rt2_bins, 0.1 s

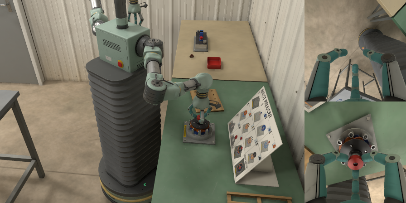R 39 -538 962, 0 0 -100, -96 29 0, 36, tips 0 -27 132, 22 12 133, -22 14 132. L 354 250 1196, 0 0 -100, 22 -97 0, 45, tips 0 31 147, 27 -15 147, -27 -15 147. Base. Camera -998 -1204 1965, 58 57 -59, 68 -73 -4

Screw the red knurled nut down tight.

0 128 128 128 128 128 167 179 128 128 128 130 130 128 128 128 128 128 128 128 128 128 128 174 128 128 128 128 128 128 128 128 128 128 128 128
